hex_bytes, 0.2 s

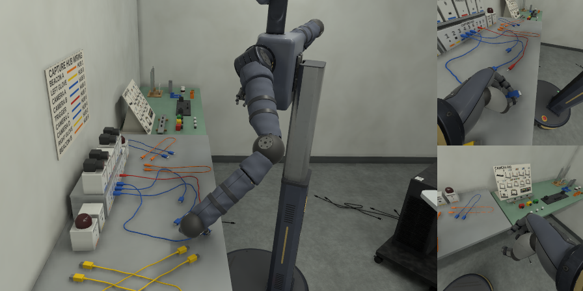R 149 536 1828, -34 85 -39, -75 0 66, 17, tips 15 24 125, 15 70 125, 6 44 74, -10 40 66, -21 39 59. L -11 751 986, 47 79 40, 64 0 -76, 1, tips 16 -34 123, 16 -60 124, 6 -40 64, -10 -38 59, -20 -38 54. Base. Camera 776, 2 40 92, 100 -5 0

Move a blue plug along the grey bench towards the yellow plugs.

800800800800800800D1B8008008008008008008008008008008008008008008007C8807847800800800FFF800800800800800800800800800800800800800800800800800800
